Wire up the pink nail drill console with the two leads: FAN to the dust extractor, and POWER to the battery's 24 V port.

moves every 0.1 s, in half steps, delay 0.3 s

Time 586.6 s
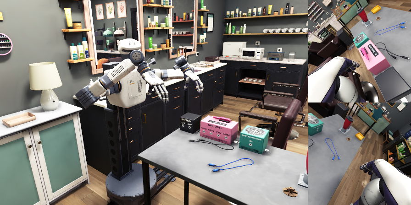C519 R501584506500600500578500438096t515488623i521606624m504606625r487607622l472604602e412581510 L563606613500600500422500562096t515512623i521394624m504394625r487393622l472396602e570593700

hold
B500500505
B500500517
B500500532
B500500547
B500500559
B500500566
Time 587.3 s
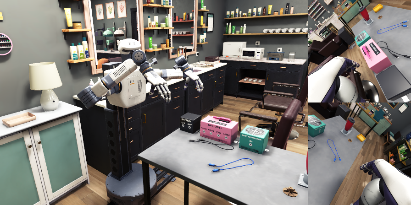C519 R506584507500600500580500440096t515488623i521606624m504606625r487607622l472604602e415581510 L564605617500600500420500560096t515512623i521394624m504394625r487393622l472396602e568593703

B500500567
B500500565
B500500560
B500500550
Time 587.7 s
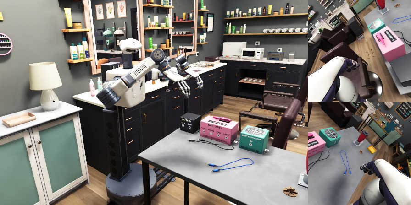C519 R534584525500600500591500458096t515488623i521606624m504606625r487607622l472604602e447581508 L569606645500600500409500542096t515512623i521394624m504394625r487393622l472396602e554593730

B500500537
B500500520
hold
hold
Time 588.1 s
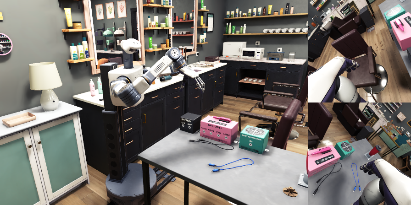C519 R551584541500600500596500472096t515488623i521606624m504606625r487607622l472604602e465581511 L568606664500600500404500528096t515512623i521394624m504394625r487393622l472396602e542593745

hold
hold
hold
hold
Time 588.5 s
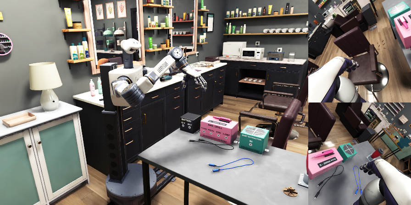C519 R553584543500600500597500474096t515488623i521606624m504606625r487607622l472604602e470581512 L567606666500600500403500526096t515512623i521394624m504394625r487393622l472396602e539593749

hold
hold
Rm500499500
Ri498500500m500488501r500494501l500499500
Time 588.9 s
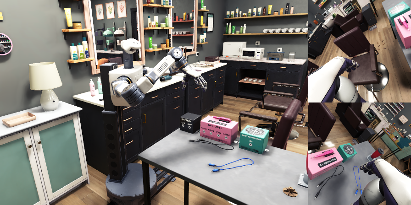C519 R553584543500600500597500474096t515488623i521606624m504606625r487607622l472604602e470581512 L568606667500600500403500526096t515512623i521394624m504394625r487393622l472396602e539593748

Ri496500500m500457488r500467498l502482507
Ri495500500m502442464r502438474l505451500
Rm502455454r502444453l507437475
Ri498500500m502479464r503468451l505454452
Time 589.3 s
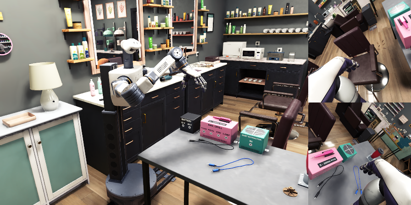C519 R553584543500600500597500474096t515488623i520606624m504599626r487603622l472603603e470581512 L567606666500600500403500526096t515512623i521394624m504394625r487393622l472396602e539593748

Rr502492471l503482460
Rm500498493r500499490l500500479
Rm500499496l501500496
Rr500501496l501501497
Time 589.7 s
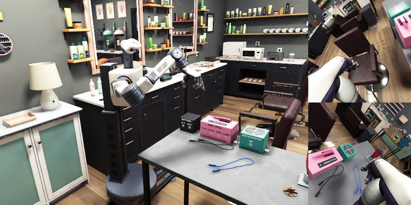C519 R553584543500600500597500474072t515488623i516604624m506545580r490540575l479537572e470581512 L567606666500600500403500526096t515512623i521394624m504394625r487393622l472396602e539593748

R499500502502500501500r500500498
R500502506504500501500r500500498
R501506511508498501500r500500499
R499508515512498502500
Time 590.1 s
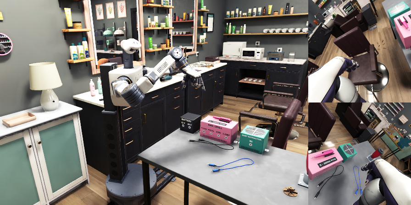C519 R553584543500600500597500474072t515488623i516605624m506543575r490540568l479539560e470581512 L567606666500600500403500526096t515512623i521394624m504394625r487393622l472396602e539593748

R498508518516498501500r500500499e492498497
R499508523518500502500e492496497
R497510528522500503500e492500497
R495510534528498505500e494500498
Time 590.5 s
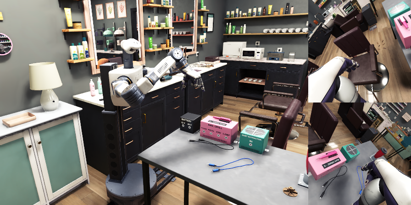C519 R553585546499600507597503475072t515488623i516605624m506543575r490540567l479539560e470581512 L568606666500600500403500526096t515512623i521394624m504394625r487393622l472396602e539593748

R494508536532498506500e494500498
R493506540535500508500e494500498
R492504544539502509500e492502497
R491500546543502510500e489502496
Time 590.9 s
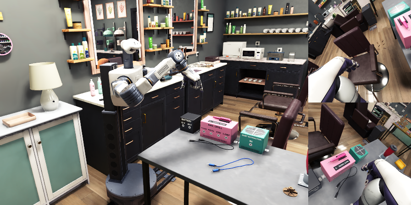C519 R552587552496597524597510477072t515488623i516605624m506543575r490540567l479539560e468581511 L567606666500600500403500526096t515512623i521394624m504394625r487393622l472396602e539593748

R490494547547504511500e491502497
R488488549551506513500e485504495
R488484549554508516500e485504495
R489474547559508520500e487504496
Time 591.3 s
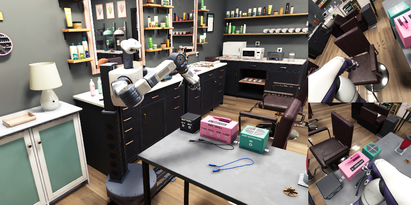C519 R550587563490586550596522480072t515488623i516605624m506543575r490540567l479539560e467581511 L567606666500600500403500526096t515512623i521394624m504394625r487393622l472396602e539593748

R490466543562510523500e487506496
R492458537565512526500e483506494
R494452530568514529500e481506494
R498444518571516532500e483508494
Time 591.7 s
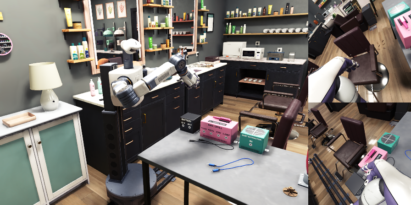C519 R548581575485554583590543489072t515488623i516605624m506543575r490540567l479539560e463582509 L567606666500600500403500526096t515512623i521394624m504394625r487393622l472396602e539593748

R504438508574518537500e485510495
R512432496575518540500e482504496
R519432481578518543500e479502495
R524432466579520548500e479506495
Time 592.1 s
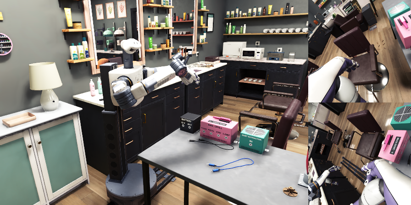C519 R547569580488510599579561503072t515488623i516605624m506543575r490540567l479539560e460583509 L567606666500600500403500526096t515512623i521394624m504394625r487393622l472396602e539593748

R530434449582520551500e479506495
R537444434584518551500e480510496
R544454418589518555500e482508496
R548468402590518558500e480510496
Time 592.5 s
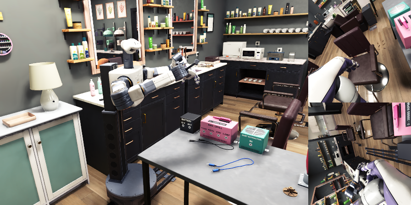C519 R552553575508455589559574532072t515488623i516605624m506543575r490540567l479539560e457584508 L568606666500600500403500526096t515512623i521394624m504394625r487393622l472396602e539593748

R549482392590516558500e478506497
R545496391589514555500e478504497
R538506399588512553500e480504497
R529504421580510546500e477494499
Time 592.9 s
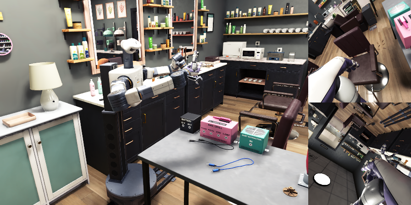C519 R563543555542421545538560570072t515488623i516605624m506543575r490540567l479539560e453586507 L568605666500600500403500526096t515512623i521394624m504394625r487393622l472396602e539593748

R517494457566508537500e479484499
R506480496549504529500e487478500
R505478516539504528500e493470502
R521492505536510537500e505468504
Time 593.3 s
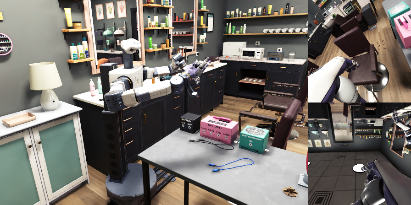C519 R571544534573433490530519594072t515488623i516605624m506543575r490540567l479539560e447585506 L567606666500600500403500526096t515512623i521394624m504394625r487393622l472396602e539593748

R546518475538518551500e517470506
R562540447539522560500e534478507
R561558436540522564500e537480508
R552564439542522563500e541484510
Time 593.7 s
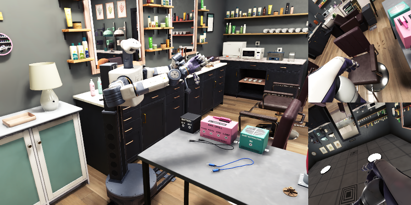C519 R575542534584454472533502594072t515488623i516605624m506543575r490540567l479539560e447580507 L567606667500600500403500526096t515512623i521394624m504394625r487393622l472396602e539593748

R537564451542520563500e547486511
R523566468543518561500e542488512
R510566482541514560500e544490513
R499564497539510560500
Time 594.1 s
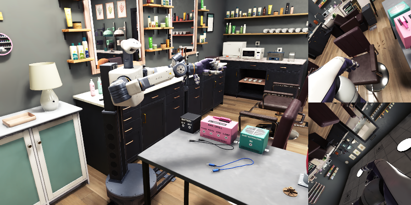C519 R586556521588504452548493588072t515488623i516605624m506543575r490540567l479539560e454576508 L568606666500600500403500526096t515512623i521394624m504394625r487393622l472396602e539593748

R488558511540506558500
R480552521538504557500
R474544527537500554500e543494517
R468538532535498554500e539496517
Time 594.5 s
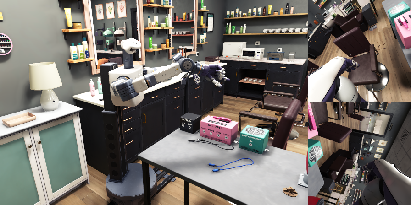C519 R587571519571553454558492581072t515488623i516605624m506543575r490540567l479539560e463574511 L568606666500600500403500526096t515512623i521394624m504394625r487393622l472396602e539593748

R466534533533498551500e539498517
R464528532530498550500e540500518
R461522533528496547500
R461516533527494545500
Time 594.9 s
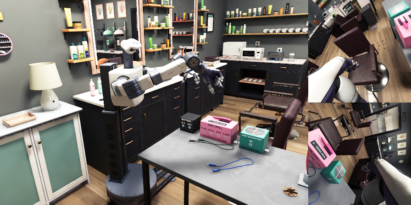C519 R579582526540588475561494579072t515488623i516605624m506543575r490540567l479539560e473572515 L568606666500600500403500526096t515512623i521394624m504394625r487393622l472396602e539593748

R461512529526494542500
R461506527525494540500e530506517
R462502525521492537500e530508517
R465500522519490532500e525508515
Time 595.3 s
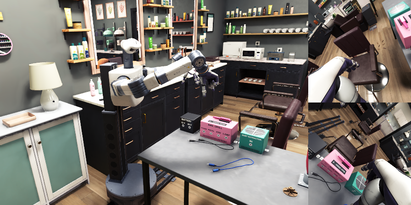C519 R570587534510599495560498580072t515488623i516605624m506543575r490540567l479539560e480572518 L567606666500600500403500526096t515512623i521394624m504394625r487393622l472396602e539593748

R466496518518490529500e523504514
R469496517516492528500e521504513
R472496514513492525500e519506513
R475494511512490521500
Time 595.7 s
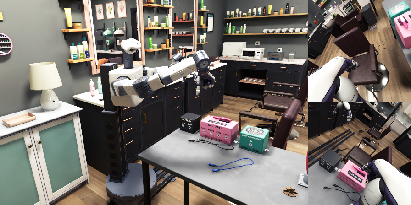C519 R563587539490599508556499583072t515488623i516605624m506543575r490540567l479539560e484573520 L568606666500600500403500526096t515512623i521394624m504394625r487393622l472396602e539593748

R480494508511492516500
R484494505508494515500
R486496504504494512500
R490498505504496508500
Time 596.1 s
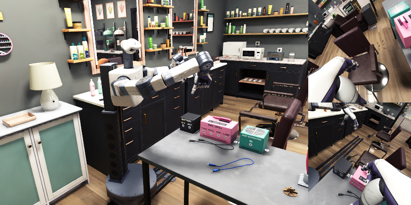C519 R557585542473595516550500587072t515488623i516605624m506543575r490540567l479539560e488574523 L568606666500600500403500526096t515512623i521394624m504394625r487393622l472396602e539593748

R493498502504498506500
hold
hold
hold
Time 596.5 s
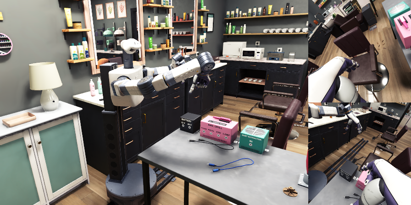C519 R554584543465592519547500588072t515488623i516605624m506543575r490540567l479539560e490574524 L567606666500600500403500526096t515512623i521394624m504394625r487393622l472396602e539593748

R504514506t500504501i500496501
R509530510t500512501i500489501
R518554515t500511501i500488501
R525572519t500512499i499486495
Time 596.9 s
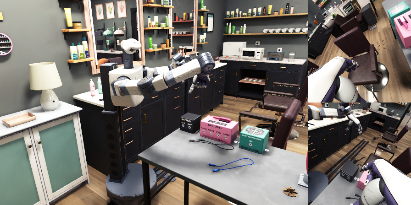C519 R554585543464591519547500588070t515488623i516605624m506543575r490540567l479539560e490575524 L567605666500600500403500526096t515512623i521394624m504394625r487393622l472396602e539593748

R528592522t500510494i500487488
R530602523500498500500t500512487i501487483
R530608525t500512484i501490487e509546505
R530610525t501511488i501490494e513544506
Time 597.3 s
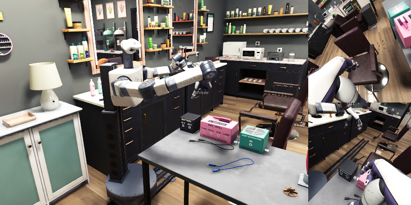C519 R558599547464591519547500588045t515504623i515585620m506543575r490540567l479539560e491582524 L567606666500600500403500526096t515512623i521394624m504394625r487393622l472396602e539593748

R528610522t501513493i501490498e511544510
R527610522i500495500
R523612518t501504499i501495500
R523612518
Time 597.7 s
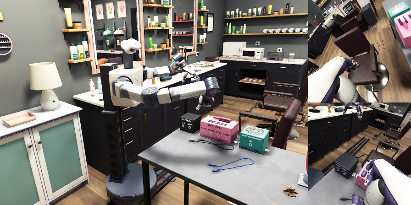C519 R564622552464591519546500589024t516519607i517572608m506543575r490540567l479539560e494591525 L568605666500600500403500526096t515512623i521394624m504394625r487393622l472396602e539593748

R520612515t500499500
R518612515498500499500t500502500e518544527
R515602511t500503500e518538527
R513588511t500501500i500499500e518534529
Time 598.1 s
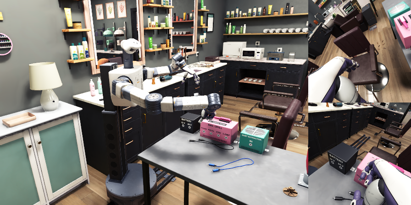C519 R569642555464591519546500589017t517523606i518568608m506543575r490540567l479539560e497599528 L567606666500600500403500526096t515512623i521394624m504394625r487393622l472396602e539593748

R510568508t500502499i500497499m500500499r500500499l500500499
R509548510t500502500i499502500m500501500l500500499
R508524509l499500500
Ri498506501l500500501
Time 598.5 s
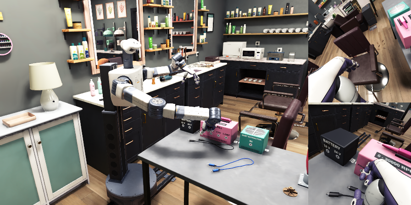C519 R571663556464591519547500588013t517526606i518564607m506543574r490540566l479539560e501609535 L567605666500600500403500526096t515512623i521394624m504394625r487393622l472396602e539593748

hold
Ri498507501l501500500
hold
Ri498507501
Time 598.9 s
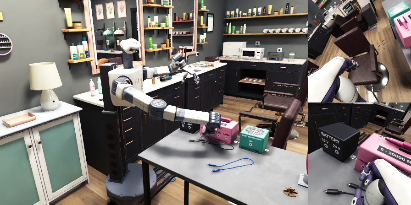C519 R571666556465592519547499588011t517528606i518563607m506544575r490540566l478539560e502611536 L567605666500600500403500526096t515512623i521394624m504394625r487393622l472396602e539593748

Ri498507501
Ri498508501
hold
R501496511499496504500
R489494509499490504500i498507500
R472492509497480501500
R449492506497472501500
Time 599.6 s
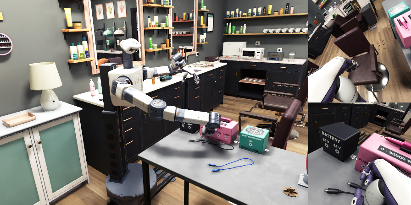C519 R571667556465592519546499589013t517528606i517567608m506544575r490540566l479539560e501611536 L567605666500600500403500526096t515512623i521394624m504394625r487393622l472396602e539593748

R443492500497470501500i499502500
R451496494499476502500i500496500
R472500495500484500500i501494500
hold
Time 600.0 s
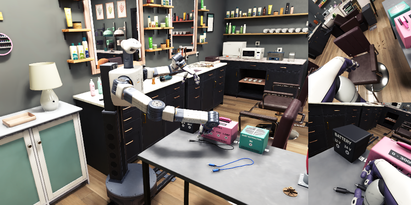C519 R564666557462591513533500595016t517528606i516572608m506544575r490540566l479539560e499611533 L568606667500600500403500526096t515512623i521394624m504394625r487393622l472396602e539593749

R497500501
hold
hold
hold
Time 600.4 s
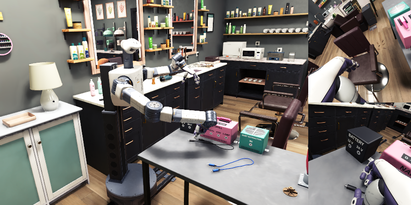C519 R559666556461592509523500597013t517527606i517567608m506544575r490540566l479539560e496611530 L568606666500600500403500526096t515512623i521394624m504394625r487393622l472396602e539593748

R496512501499498502500
R491526503e500506500
R485546508502494501500e497516503
R482556509502494501500e496522505
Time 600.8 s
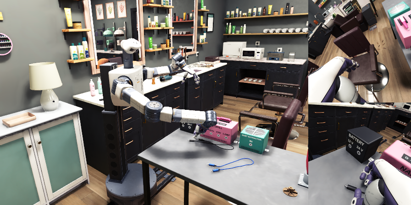C519 R558666556461592509523500597013t517527606i517567608m506544575r490540566l479539560e495611530 L567606666500600500403500526096t515512623i521394624m504394625r487393622l472396602e539593748

R485554506500496500500
R493538502500498500500
R498522499
Rr500501501
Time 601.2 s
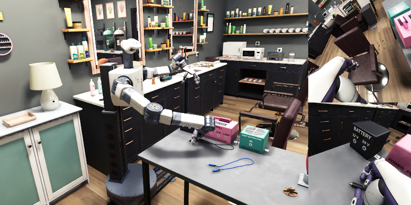C519 R555675558459591508520500598013t517527606i517567608m506544575r490540566l479539560e495614531 L567605666500600500403500526096t515512623i521394624m504394625r487393622l472396602e539593748

hold
hold
Rt500499500l500500501
hold
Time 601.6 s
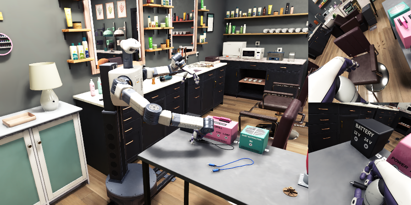C519 R555677558462592509519499598013t517528606i517567608m506544575r490540565l479539559e495616531 L567605667500600500403500526096t515512623i521394624m504394625r487393622l472396602e539593748

hold
Rl499501501
R496516499497498508500
R497512497
R497508495497496508500r500500501
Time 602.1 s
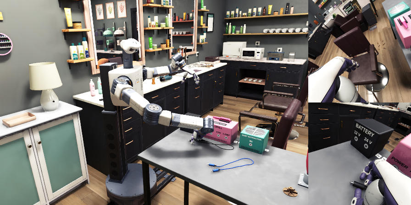C519 R555677558463592509519498598013t517527606i517567608m506544575r490540566l479539559e494616531 L567605667500600500403500526096t515512623i521394624m504394625r487393622l472396602e539593748

R496504494497494508500
R497504497t500505500i500494500l501500500
R499504497
R499504497r500500499
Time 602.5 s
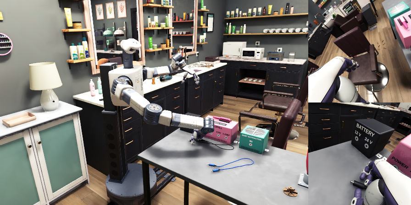C519 R555677557462592508517499598013t517527606i517567608m506544575r490540567l478540560e495616531 L567605667500600500403500526096t515512623i521394624m504394625r487393622l472396602e539593748

Ri501494499
Rt500501500i501494499
Rt500498500i501494500
Rt500496500i500495500
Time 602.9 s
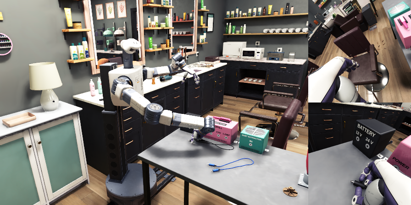C519 R555676557461592507516500599006t517532606i518561608m506544575r490540566l479539560e495615531 L567605667500600500403500526096t515512623i521394624m504394625r487393622l472396602e539593748

Ri500495500
Rt500503499i500498498m500500499l500500499
Rt501510496i501494495m500500497r500500497l500500498
Rt502515494i503490493l500500497
